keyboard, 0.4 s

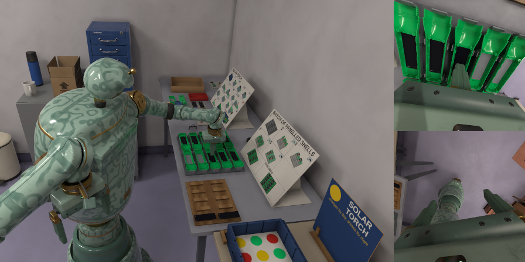R -246 578 502, 1 100 0, -64 1 -77, 110. L 125 838 1212, 0 100 0, -98 0 -19, 0. Base. Camera 895, 3 51 86, 100 -6 0

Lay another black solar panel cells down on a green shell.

L> d1 r13 s7 q1 z34
